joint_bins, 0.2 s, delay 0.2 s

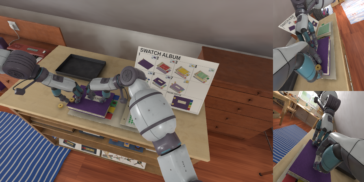R joints 87 36 -58 94 107 -68 -55, 693 4 100, -4 29 -96, -15 95 29, 26, tips 21 35 153, 30 81 155, 6 82 154. L joints 126 57 -109 121 74 -40 16, 636 119 92, 1 2 -100, -58 81 0, 25, tips 22 -38 152, 33 -84 154, 9 -82 154. Torso joints 406. Base. Camera 369 -301 672, 61 19 -77, 37 -92 7

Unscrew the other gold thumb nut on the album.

128 128 128 128 128 128 128 66 128 128 128 128 128 128 128 128 128 113 124 148 114 168 107 55 63 126 139 131 129 124 130 128 124 130 128 128 128 128
